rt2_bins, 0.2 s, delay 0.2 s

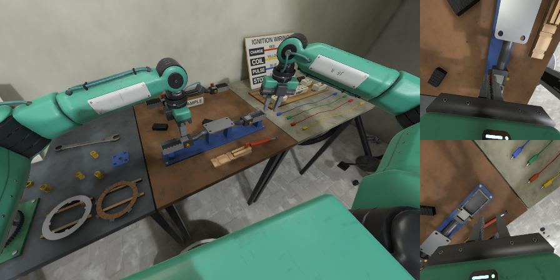R 515 -420 950, 0 0 -100, -43 -90 0, 28. L 531 -57 913, 0 -1 -100, -99 -14 0, 4. Head -19 46. Camera 131 -28 1272, 66 -22 -72, -32 -95 0

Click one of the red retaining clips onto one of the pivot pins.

0 127 128 128 128 128 127 191 128 128 120 128 128 128 255 128 128
